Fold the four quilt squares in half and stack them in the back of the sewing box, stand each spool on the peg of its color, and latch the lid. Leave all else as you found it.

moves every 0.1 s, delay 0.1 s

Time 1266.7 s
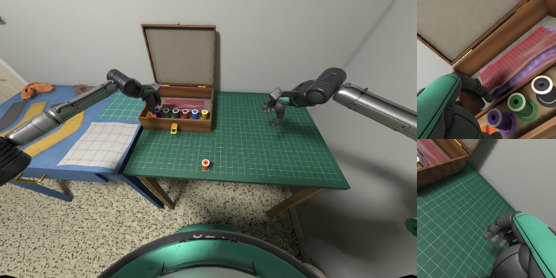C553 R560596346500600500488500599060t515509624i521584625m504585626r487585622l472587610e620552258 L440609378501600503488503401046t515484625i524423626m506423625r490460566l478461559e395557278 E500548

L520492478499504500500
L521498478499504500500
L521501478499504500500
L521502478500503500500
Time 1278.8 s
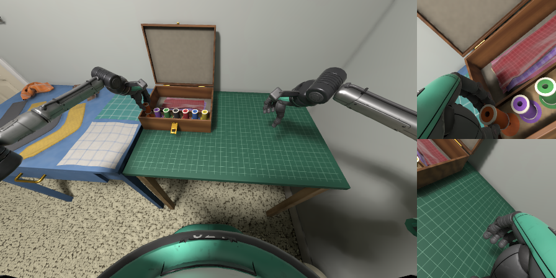C553 R560595346500600501488500599060t515509624i521584625m504585626r487585622l472587610e620552258 L426610382500600501490501401021t516472624i524435626m506438625r490457556l478458551e394556277 E500548

L500504500
L500504500
L500504500t502480494m500506498
L500504499
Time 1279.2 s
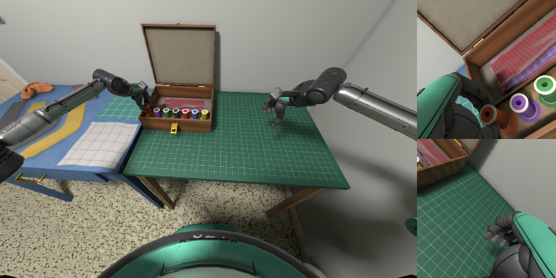C553 R560595346500600501488499599060t515509624i521584625m504585626r487585622l472587610e620552258 L425612382500600501490501401021t516472624i524435626m506438625r490457556l478458551e394557277 E500548

L500504499
L500504500
L500504500
L500504500
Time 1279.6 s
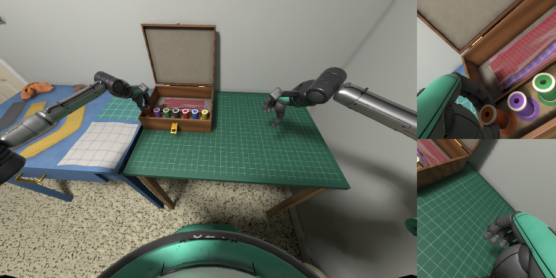C553 R560595346500600500488500599060t515509624i521584625m504585626r487585622l472587610e620552258 L426614382500600501490501401021t516472624i524435626m506438625r490457556l478458551e394558277 E500548

L500503500
L500503500
L500504500
L500504500
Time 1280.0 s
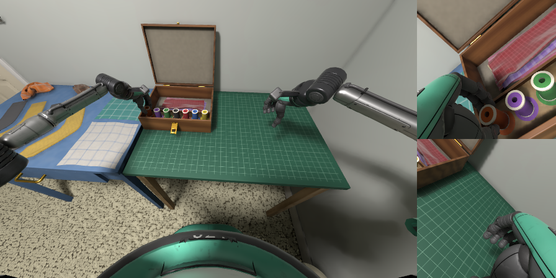C553 R560595346500600501488499599060t515509624i521584625m504585626r487585622l472587610e620552258 L426615382500600501490501401021t516472624i524435626m506438625r490457556l478458551e395559277 E500548

L500504500t501480494
L500503500
L500503500
hold
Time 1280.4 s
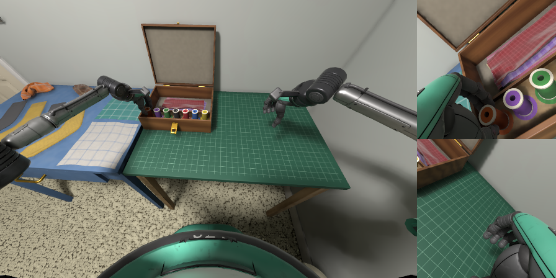C553 R560595346500600501488499599060t515509624i521584625m504585626r487585622l472587610e620552258 L426617382500600501490501401021t514472624i524436625m506438625r490457556l478458551e395559277 E500548

L500500500
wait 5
Lt504481494i498513496
Lt502491498i499506498m500503499
Lt499500500i500499500m500499500
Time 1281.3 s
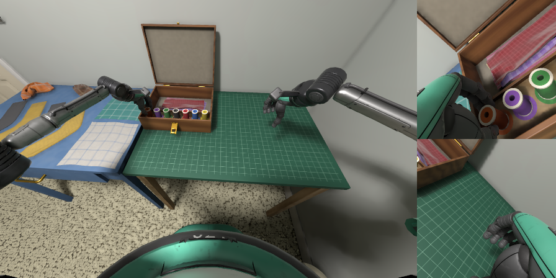C553 R560595346500600501488499599060t515509624i521584625m504585626r487585622l472587610e620552258 L426617382500600501490501401021t514472624i524436625m506438625r490457556l478458551e395559277 E500548

Lt500501500
Lt500501500i500498500m500498500
Lt500502500i500498500m500498500
Lt500503500i500497500m500496500
Lt500507500i500494500m500491500r500501502l500501503
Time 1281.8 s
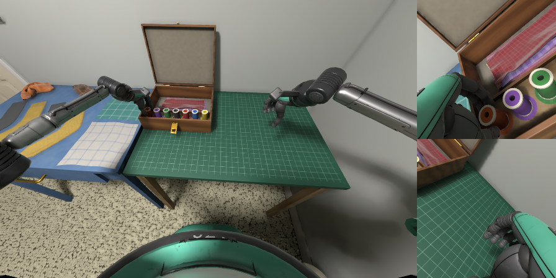C553 R560595346500600501488499599060t515509624i521584625m504585626r487585622l472587610e620552258 L426617382500600501490501401027t514476624i524433626m506435625r490457556l478458551e395559277 E500548

Lt501504500r500502506
Lr500502504l501502506
Lr500503504
Li499499500r500502504l500500503
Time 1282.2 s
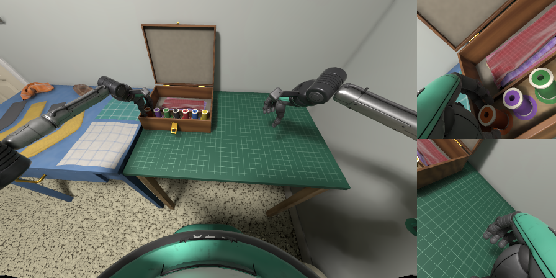C553 R560595346500600501488499599060t515509624i521584625m504585626r487585622l472587610e620552258 L426617382500600501490501401038t515480624i524427626m506427625r490459561l478460556e395559277 E500548

Ll500500502
Ll500500502
Lr500499502
hold
hold
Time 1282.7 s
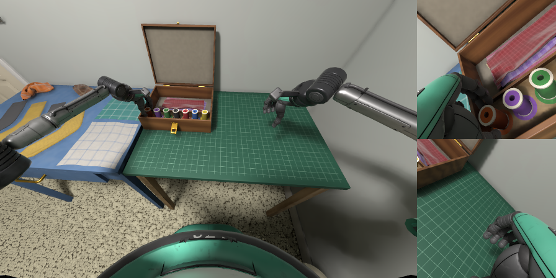C553 R560595346500600501488499599060t515509624i521584625m504585626r487585622l472587610e620552258 L426617382500600501490501401038t515480624i523426626m506427625r490460565l478461559e395559277 E500548

L500495500
L500490500
L500485499
L500480499
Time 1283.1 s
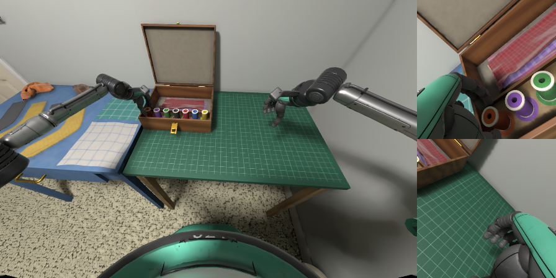C553 R560595346500600500488500599060t515509624i521584625m504585626r487585622l472587610e620552258 L426614382500600501490501401038t515480624i523426626m506427625r490460566l478461559e394558277 E500548

L502476500503504500500
L506474500506507500500
L509474499507509500500
L511474499507510501500
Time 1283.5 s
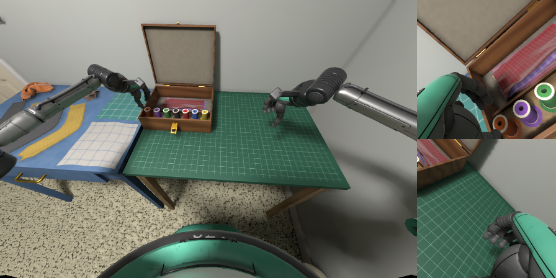C553 R560595346500600500488500599060t515509624i521584625m504585626r487585622l472587610e620552258 L428603382500600509481509402038t515480624i523426626m506427625r490460566l478461559e391555275 E500548

L512476501508510501500
L512477502508510501500
L512478502508510502500
L511478502508510502500
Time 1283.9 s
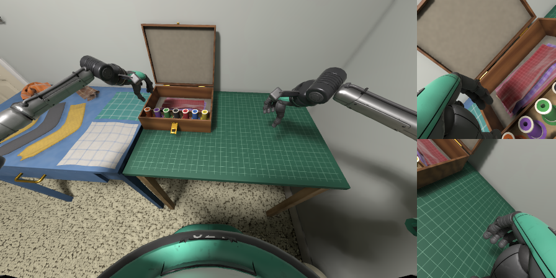C553 R560595346500600500488500599060t515509624i521584625m504585626r487585622l472587610e620552258 L433592383500598521466520408038t515480624i523426626m506427625r490460566l478461559e390554274 E500548

L511479502508510502500
L512479502509510502500
L511482502508509502500e498494500
L510486503506508502500
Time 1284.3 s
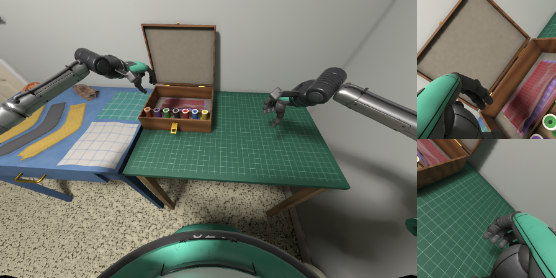C553 R560595346500600501488499599060t515509624i521584625m504585626r487585622l472587610e620552258 L438584385501594533452529417038t515480624i523426626m506427625r490460566l478461559e389552273 E500548

L507490502504506501500
L505493501503504501500
L503496501502503500500
hold
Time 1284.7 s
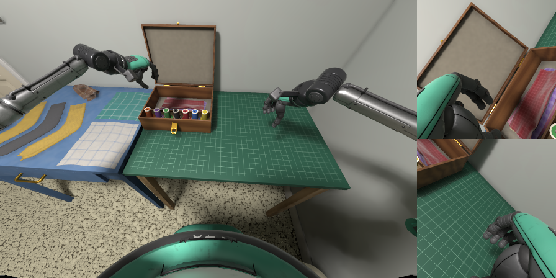C553 R560596346500600500488500599060t515509624i521584625m504585626r487585622l472587610e620552258 L441580386502593537446532422038t515480624i523426626m506427625r490460566l478461559e389551274 E500548

L500500500500500500500
hold
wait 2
Lt505498500i501496500m500499500
Lt529483498i502478499m500487503r500501505l500500501
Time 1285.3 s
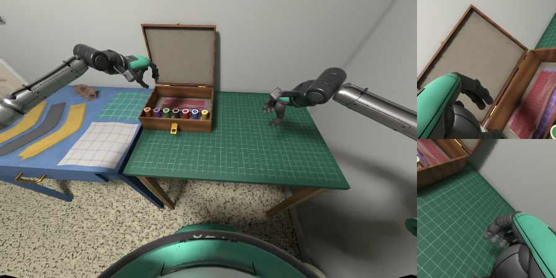C553 R560595346500600501488500599060t515509624i521584625m504585626r487585622l472587610e620552258 L441581386502593537446532422039t515480624i523426626m506427625r490460566l478461559e389552274 E500548

Lt548463485i503453490m500462501r498491535l500500516
Lt546445468i502445479m499443492r494449554l493478541
Lt519438457i501459477m498442479r493405531l483435536
Lt492449461i500479484m498465482r494412500l479423511
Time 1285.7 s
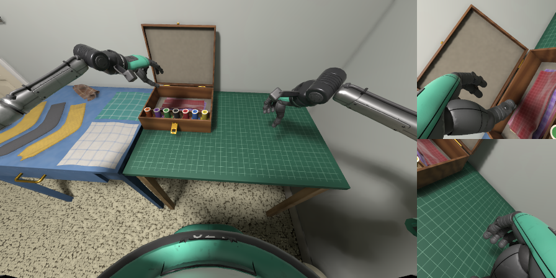C553 R560595346500600501488499599060t515509624i521584625m504585626r487585622l472587610e620552258 L441581386502593537446532422045t569436604i526373612m506378624r486433616l477452592e389552274 E500548

Lt484470478i500491492m499485489r499450482l487443487
Lt489489493i500498498m500498499r500487491l497478486
Lt497504507i501507506m500526515r501507505l500496497
Lt494512514i502514512m500580511r503553517l503522513
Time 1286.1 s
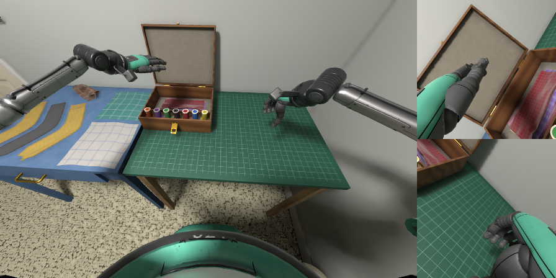C553 R560595346500600501488500599060t515509624i521584625m504585626r487585622l472587610e620552258 L441581386502593537446532422025t558396574i526360601m504354609r483362604l459382590e389552274 E500548

Lt486518517i502525518m501601470r506593489l513565508
Lt479520515i502521513m501573443r506585450l518578474
Lt483511505m501527450r503544443l513553452
Lt490507503i500507503m500503479l507516459
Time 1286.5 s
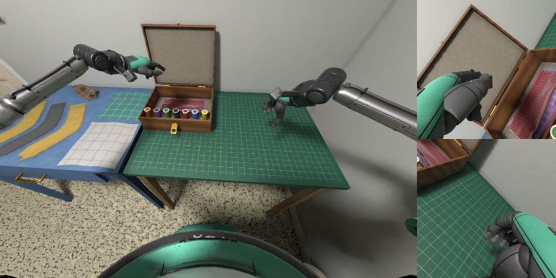C553 R560595346500600500488500599060t515509624i521584625m504585626r487585622l472587610e620552258 L441581386502593537446532422000t539417594i529386619m505460579r489462581l473459584e389551274 E500548

Lt497502499m500500493r501500491l502500483
Lt499503501m500499495r500499494l501499495
Rt505502501i501504500l500501499
Rt529517499i501516498m500511501r500505500 Lt499502500r500499497
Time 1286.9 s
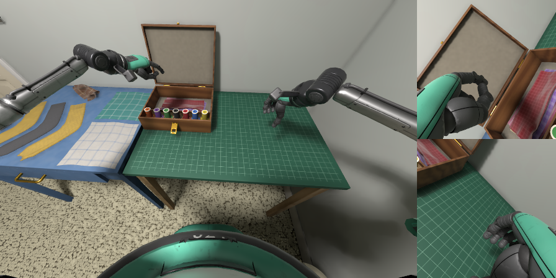C553 R560595346500600501488500599060t515509624i521584625m504585626r487585622l472587610e620552258 L441581386502593537446532422000t533421594i529390621m505460565r490463560l478463555e389552274 E500548

Rt550541487i504540488m500534499r499515499l498507497
Rt549563469i504545480m500552488r497535493l494516493
Rt520571456i504537477m500552478r495551479l490529482
Rt490557462i503520483m500533479r496541478l491527480
